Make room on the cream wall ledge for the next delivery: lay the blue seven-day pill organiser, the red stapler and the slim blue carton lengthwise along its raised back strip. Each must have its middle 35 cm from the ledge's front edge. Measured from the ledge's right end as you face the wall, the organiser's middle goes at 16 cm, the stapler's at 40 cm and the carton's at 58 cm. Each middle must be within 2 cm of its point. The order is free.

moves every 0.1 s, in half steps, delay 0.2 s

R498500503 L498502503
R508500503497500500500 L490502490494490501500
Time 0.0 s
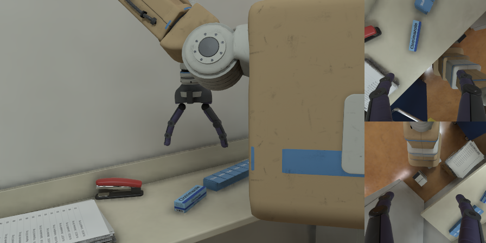C512 R594557452500600500404500526126t500426646i500574647e640477433 L508566474500600500596500474126t500575646i500426647e470468445

R522502501496500499500e535488497 L478502466483476502500
R532502497493500500500e542480491 L464502442475460503500
R538500493491500498500e544476488 L453502424473448502500
R536500492490500500500e546484492 L451500422477446500500
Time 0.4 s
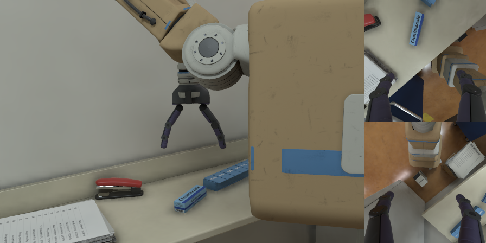C512 R597557451500600498404501526126t500426646i500574647e642476433 L505566469499600493599500484126t500575646i500426647e469469444

R536500492490500500500e548492496 L455500430483454499500
R526502495 L470502454490468500500
R514502498496500499500 L485502481
hold
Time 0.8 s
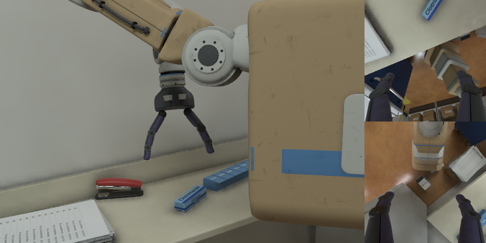C512 R605557449500600492404502526126t500426646i500574647e649473431 L497566453505598480598499519126t500575646i500426647e458474434

hold
hold
L498502503
R496500505
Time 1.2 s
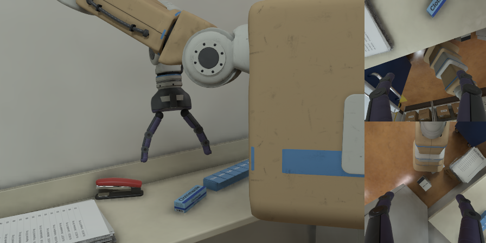C512 R606557448500600491404503526126t500426646i500574647e651473431 L496566452505598479598500522126t500575646i500426647e456476432

R495500506
R496500509
hold
hold
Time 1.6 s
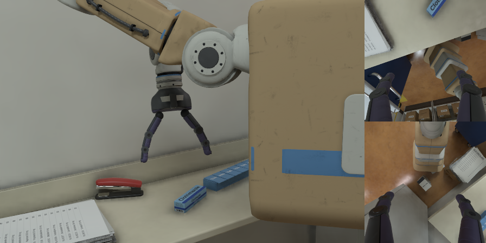C512 R605557449500600491404503526126t500426646i500574647e650473431 L496566452505598479598500522126t500575646i500426647e456476432

hold
R498504503e518510503 L498504503
R498518503e520540513 L498518503e504510501
R498534503e523570520 L498534503e504528501
R498548503e519586522 L498548503e503542502
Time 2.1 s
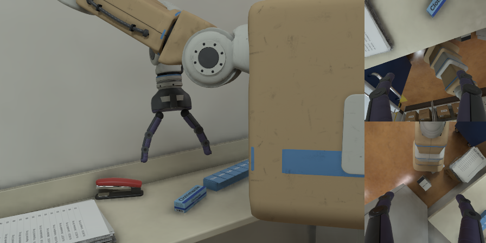C512 R605557449500600491404502526126t500426646i500574647e650474432 L496566452505598479598500522126t500575646i500426647e456476432

R499550504e516574515 L498550503e503544502
R498546503e514554505 L498546503e503540502
R498534503e513538500 L496534502e504532498
L498516503
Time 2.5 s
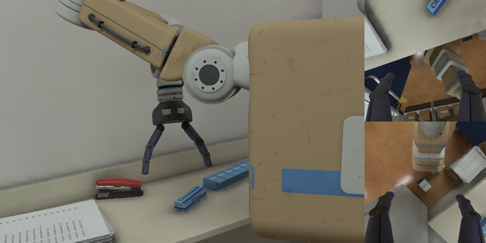C512 R606566449500600491404502526126t500426646i500574647e652489436 L496574452505598479598500522126t500575646i500426647e456484433

hold
hold
hold
hold
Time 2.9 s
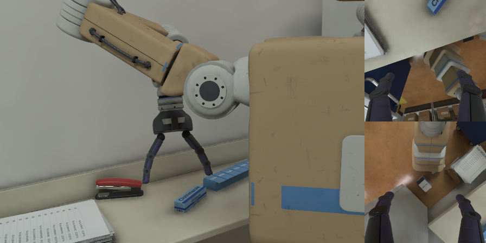C512 R605570449500600492404503526126t500426646i500574647e651493436 L496578452505598479598500522126t500575646i500426647e456489432

hold
L496502505498498499500
L497504508501494496500
L496508515503488492500
L495512519506484489500
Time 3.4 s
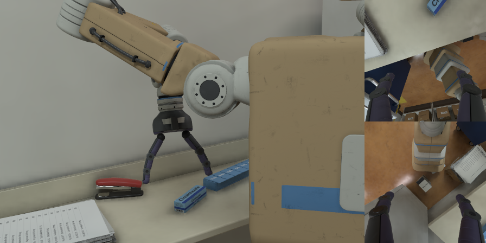C512 R606570449500600491404503526126t500426646i500574647e651493436 L496579452505598479597499523126t500575646i500426647e456489432

L496518525505480486500
L500524530505474484500
L505528534503472480500
L512534537503474477500e474568491
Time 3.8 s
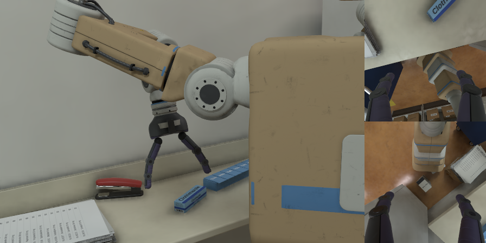C512 R605570449500600491404503526126t500426646i500574647e651493436 L496581456516597484593490535126t500575646i500426647e452495429

L521542539501474476500e475582496
L531548541500478477500e484590511
L542554544498480476500e493596522
L554554544496486479500
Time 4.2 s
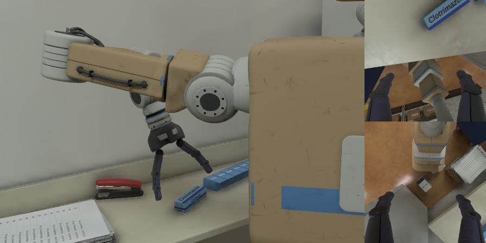C512 R605570449500600491404503526126t500426646i500574647e651493436 L500589463535593490582475552126t500575646i500426647e447509427

L568554546495494484500e521582559
L574556544494500491500e535570569
L578548549498506496500e548554579
L578542549500510503500e559538585
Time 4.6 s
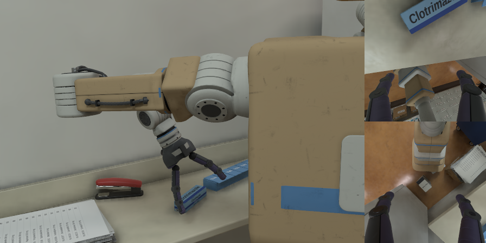C512 R605570449500600491404503526126t500426646i500574647e652493436 L513600472548587489574467559126t500575646i500426647e448528435

L568534549504514511500e566514585
L556526552508516519500e575492590
L541516559511518526500e578476579
L526506562515516529500e578464572
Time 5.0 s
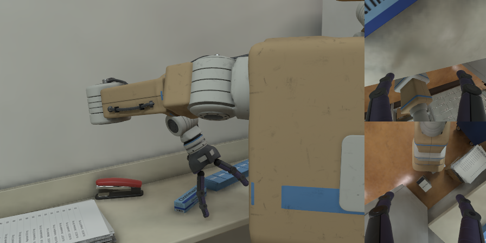C512 R606570449500600491404503526126t500426646i500574647e651493436 L528608482544589486579469552126t500575646i500426647e459536452

L511496568520514533500e577454561
L498486572522512534500e574442549
L489478574523510533500e568438542
L483472572524506531500e563438530
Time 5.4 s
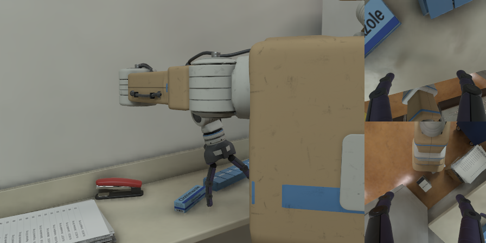C512 R606570449500600491404503526126t500426646i500574647e651493436 L532609493526596490589480542126t500575646i500426647e474530467

L480468565522504527500e554444521
L480468555519502525500e548458516
L481474541514502518500e537470511
L487482528512502511500e524474505
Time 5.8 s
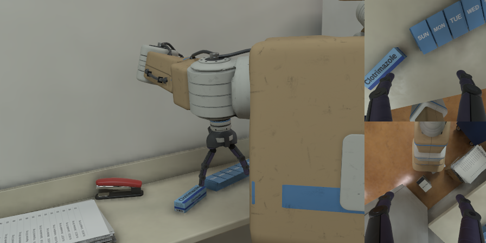C512 R606570449500600491404503526126t500426646i500574647e651493436 L528602509503600506594495534126t500575646i500426647e485518473

hold
L496500505
L498502503
hold
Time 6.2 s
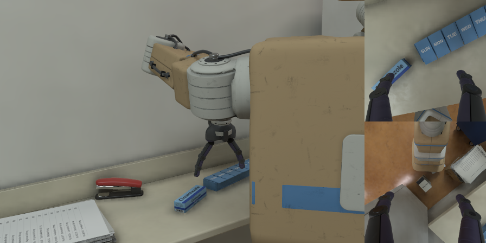C512 R606570449500600491404503526126t500426646i500574647e651493436 L526599514496599513594500533126t500575646i500426647e489513474

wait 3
L498502503
hold
hold
L499504504
L509510522502498501500
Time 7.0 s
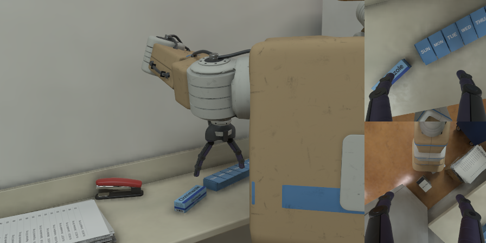C512 R606570449500600491404503526126t500426646i500574647e651493436 L526599514496599513594500533126t500575646i500426647e489513474

L519518542503496502500e553494516
L524528551509496504500
L522536550512498504500
L516552532510498503500
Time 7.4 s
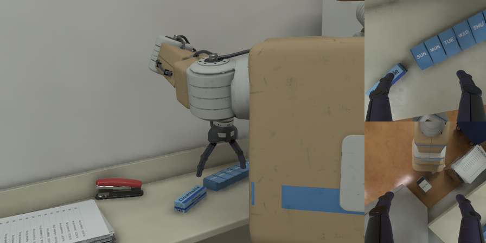C512 R605570449500600491404503526126t500426646i500574647e651493436 L528601518495599514594500535126t500575646i500426647e494513476

L508560516
R496500502 L509556512504500501500
L514540518504502501500
L519522525506502502500
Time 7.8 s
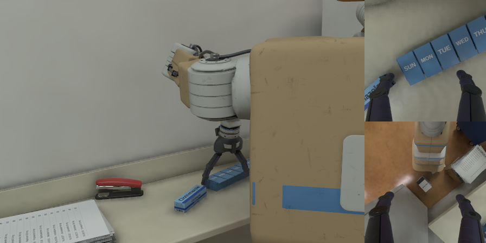C512 R606570449500600491404503526126t500426646i500574647e651493436 L531611525492598519593501536126t500575646i500426647e502519478

L520508530506504502500
L521502539509506502500
L520502543510510503500
L520502540512510504500
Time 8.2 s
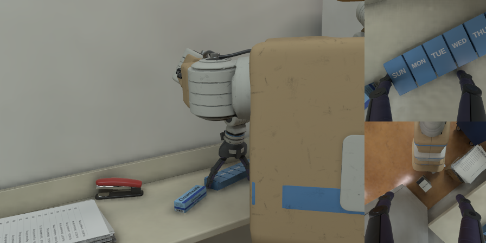C512 R606570449500600491404503526126t500426646i500574647e651493436 L535615530491597523594501534126t500575646i500426646e508523479

L518502536513508502500
L510502523
hold
hold
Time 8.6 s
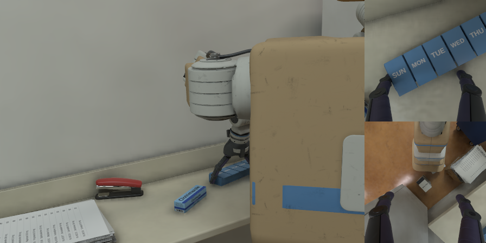C512 R606570449500600491404503526126t500426646i500574647e651493436 L539615538490595531596500529126t500575646i500426646e515524480

hold
Le504506501
Le500516500
L499502502e500524500
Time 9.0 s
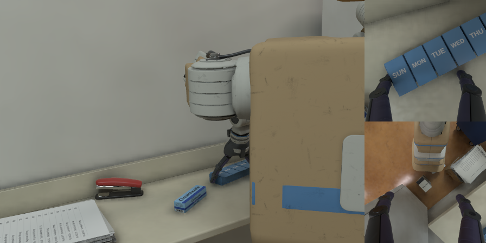C512 R605570449500600491404503526126t500426646i500574647e651493436 L539615539490594532596500528126t500575646i500426646e515525480

Le498530499
Le497532498
Le500528497
L500502497e500522497
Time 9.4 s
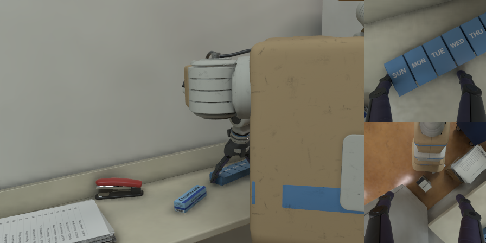C512 R605570449500600491404503526126t500426646i500574647e651493436 L540615539491594531596500529126t500575646i500426646e513529479

L505500481494496498500
L515500464490490497500
L530500467492474497500
L540502480498458499500
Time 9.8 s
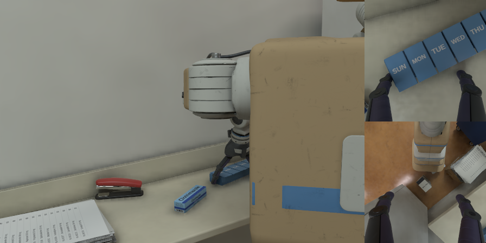C512 R605570449500600491404503526126t500426646i500574647e651493436 L540615536491595529595500530126t500575646i500426647e512534479

L538502503505454504500
L530502520511458508500
L521502529516470509500
L523494540520484507500e600508468
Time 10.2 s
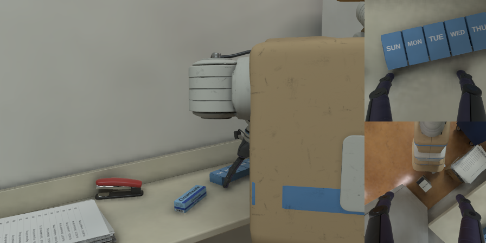C512 R606570449500600491404503526126t500426646i500574647e651493436 L548615533483595526584500555126t500575646i500426647e523534479

L513494535517490508500e581508469
L496504525512494511500e554508476
L483510525509498514500e520510490
L479504531513506512500e488516503
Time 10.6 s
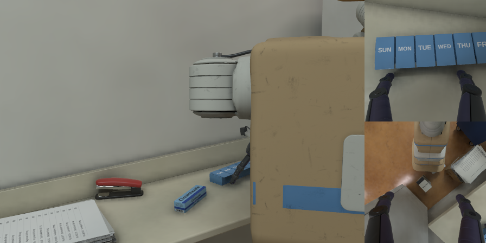C512 R606570449500600491404503526126t500426646i500574647e651493436 L551614540474591533576498565126t500575646i500426647e542536474

L473502532514512511500e459524511
L470502533516516512500
L467502537516518512500
L464504543517518511500
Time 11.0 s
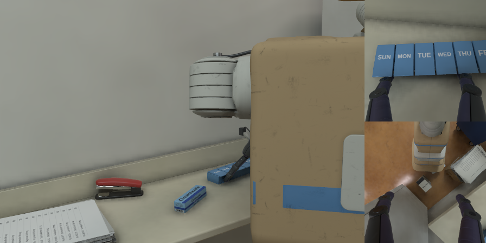C512 R606570449500600491404503526126t500426646i500574647e651493436 L547615546468585541579500561126t500575646i500426647e539539474

L464504551520518510500
L468504551520512510500
L478504546517506511500
L488502529511504506500
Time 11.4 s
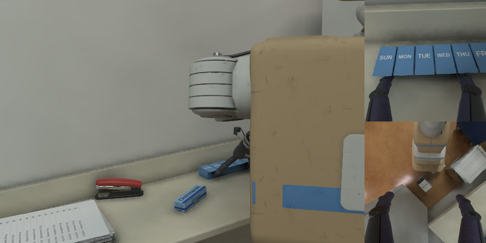C512 R605570449500600491404503526126t500426646i500574647e651493436 L540615555467576555586500551126t500575646i500426647e530543476

L495500514506502502500
hold
L499502502
hold
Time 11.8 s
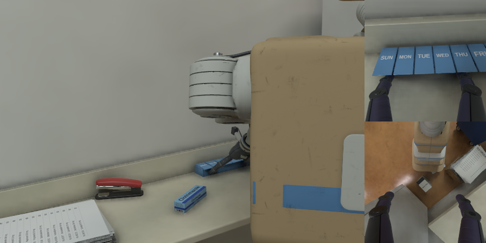C512 R606570449500600491404503526126t500426646i500574647e651493436 L538615560465571561587500549126t500575646i500426647e530545475

hold
L505490481488498493500t500496500i500505500
L506478459478494486500t500488500i500512500
L484462448470488480500t500488500i500512500
L456456446468480476500t500490500i500511500
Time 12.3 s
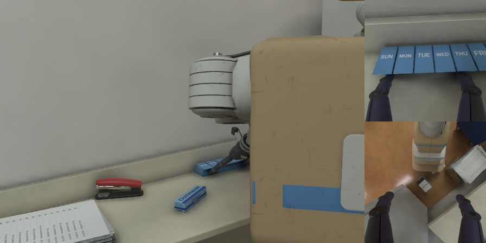C512 R606570449500600491404503526126t500426646i500574647e651493436 L538615559466573559587500550126t500573646i500427647e530544475

L432456448468472473500t500493500i500511500
L418462453471468473500t500495500i500511500
L425470466479470479500t500495500i500511500
L438478473484476485500t500494500i500511500e468460503
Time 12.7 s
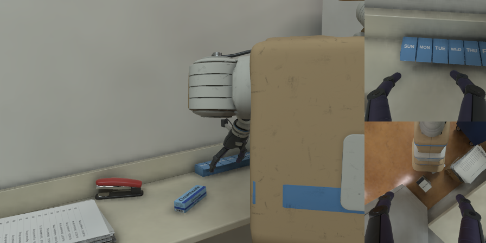C512 R605570449500600491404503526126t500426646i500574647e651493436 L532607548473588540580497560100t500559646i500442647e518536479

L443484476487480488500t500493500i500511500e472454504
L435486476490478487500t500492500i500509500e456452502
L417482470489470484500t500492500i500505500e436458494
L399480464489464482500t500492500i500503500e419460484
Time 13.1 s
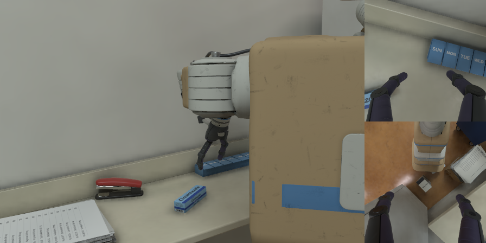C512 R605570449500600491404503526126t500426646i500574647e651493436 L520602542479594526569495572082t500553646i500454647e508529479

L391480462492462481500t500492500e411466475
L391484462495462484500t500498500i500511499e411468468
L392486463497462485500t500499500i500501500e413470462
L391490465498462486500t500498500e422470458
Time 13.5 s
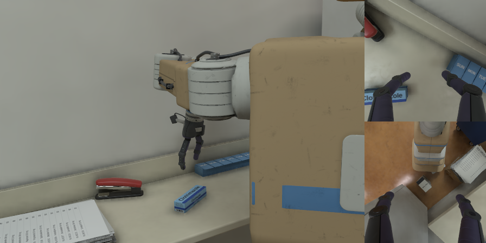C512 R605570449500600491404503526126t500426646i500574647e651493436 L501598534486598516548493588064t500542646i500461647e491522476

L390492466502462487500e427474454
L388496465504462488500e427478447
L393498466504464488500
L399502468506466489500
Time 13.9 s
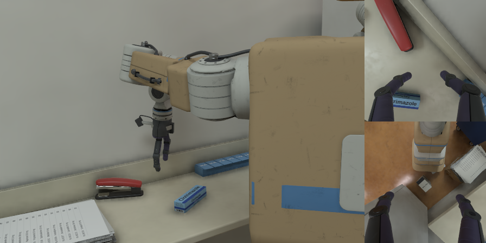C512 R605570449500600491404503526126t500426646i500574647e651493436 L478595525492599513521489597060t500539646i500463647e474516467

L411508472510470490500
L436510482510478493500
L465506493
L489504502503496500500
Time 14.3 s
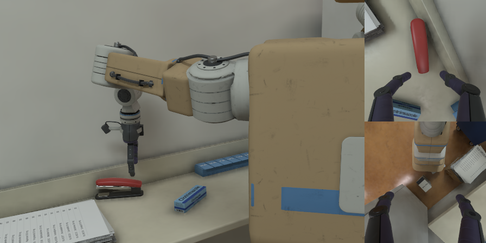C512 R605570449500600491404503526126t500426646i500574647e651493435 L459595518497599517496483598060t500539646i500462647e461517455

hold
hold
hold
hold
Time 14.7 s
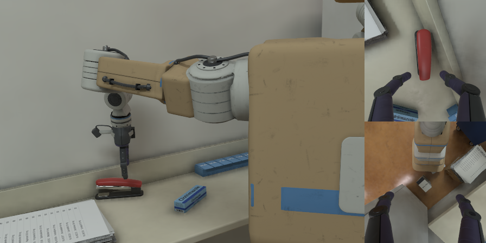C512 R606570449500600491404503526126t500426646i500574647e652494436 L455596516497598520491480598060t500539646i500462647e458518452

L498502503
L496502505
hold
L498504506
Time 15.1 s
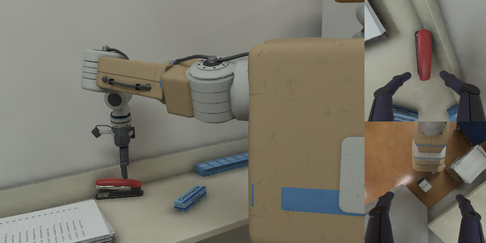C512 R605570449500600491404503526126t500426646i500574647e651493436 L454596516497598520491480598060t500539646i500462647e458518452

hold
hold
L510504507
L520512513500502497500
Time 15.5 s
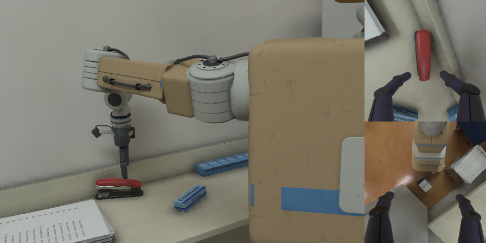C512 R605570449500600491404503526126t500426646i500574647e651493436 L454596517497598520491480598060t500539646i500462647e458518452

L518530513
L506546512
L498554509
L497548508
